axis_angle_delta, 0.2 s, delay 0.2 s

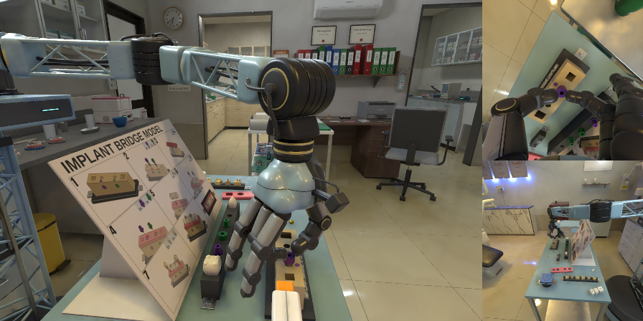R 904 -94 938, 1 0 -100, -77 -64 0, 11, tips 0 -20 158, 30 94 176, 0 14 160, -30 95 176. Camera 917 -480 1224, -23 93 -29, 97 23 -1

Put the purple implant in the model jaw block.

position: 0.0 0.1 -0.1; rotation: 0.02 0.12 0.99 1.2; gripper: 0.7; thumb: 0.0 0.1 0.0; index: 0.0 0.0 0.0; middle: 0.0 -0.1 -0.1; ring: 0.0 0.0 0.0
